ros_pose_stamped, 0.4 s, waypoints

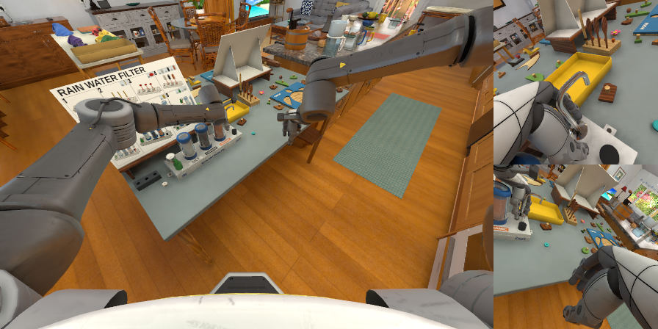R 619 -162 173, 0 0 -100, 100 0 0, 34, tips 14 26 134, 26 76 135, 7 75 135, -11 43 71. L 841 104 64, -2 -24 -97, -96 -27 9, 39, tips 14 -23 134, 26 -78 135, 7 -78 135, -11 -43 71. Base. Head 0 50. Camera 134 -1 595, 64 0 -77, 0 -100 0
right_pose: {position: {x: 0.6187, y: -0.1622, z: 0.1727}, orientation: {x: 0.709, y: 0.705, z: -0.001, w: 0.001}}
right_gripper: {position: 0.0339}
right_thumb: {thumb_x: 0.0144, thumb_y: 0.0256, thumb_z: 0.1343}
right_index: {index_x: 0.0262, index_y: 0.0758, index_z: 0.1355}
right_middle: {middle_x: 0.0065, middle_y: 0.0755, middle_z: 0.1353}
right_ring: {ring_x: -0.0108, ring_y: 0.0434, ring_z: 0.0710}
left_pose: {position: {x: 0.8412, y: 0.1043, z: 0.0639}, orientation: {x: 0.795, y: -0.594, z: 0.063, w: 0.105}}
left_gripper: {position: 0.0389}
left_thumb: {thumb_x: 0.0141, thumb_y: -0.0231, thumb_z: 0.1339}
left_index: {index_x: 0.0257, index_y: -0.0782, index_z: 0.1354}
left_middle: {middle_x: 0.0067, middle_y: -0.0783, middle_z: 0.1354}
left_ring: {ring_x: -0.0108, ring_y: -0.0434, ring_z: 0.0712}
base: {forward: 0.0000, left: 0.0000, turn_left: 0.000}
head: {pan: -0.001, tilt: 0.874}

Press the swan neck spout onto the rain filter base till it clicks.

right_pose: {position: {x: 0.6187, y: -0.1620, z: 0.1726}, orientation: {x: 0.709, y: 0.706, z: -0.001, w: 0.000}}
right_thumb: {thumb_x: 0.0146, thumb_y: 0.0250, thumb_z: 0.1346}
right_ring: {ring_x: -0.0108, ring_y: 0.0433, ring_z: 0.0704}
left_pose: {position: {x: 0.8417, y: 0.1044, z: 0.0614}, orientation: {x: 0.795, y: -0.594, z: 0.064, w: 0.104}}
left_gripper: {position: 0.0310}
left_thumb: {thumb_x: 0.0151, thumb_y: -0.0271, thumb_z: 0.1339}
left_index: {index_x: 0.0257, index_y: -0.0732, index_z: 0.1354}
left_middle: {middle_x: 0.0067, middle_y: -0.0733, middle_z: 0.1355}
left_ring: {ring_x: -0.0108, ring_y: -0.0434, ring_z: 0.0713}
base: {forward: 0.0000, left: 0.0001, turn_left: 0.000}
